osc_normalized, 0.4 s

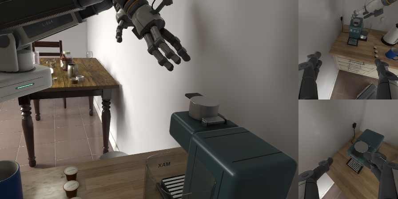R 798 30 330, 75 -4 -66, -6 -100 0, 75, tips 0 -46 146, 12 45 146, -12 46 147. L 582 253 338, 65 -47 -60, -57 -82 2, 126, tips 0 75 145, 12 -74 147, -12 -74 147. Camera 945 -504 423, -35 87 -34, 92 40 7

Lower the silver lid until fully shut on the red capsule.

done
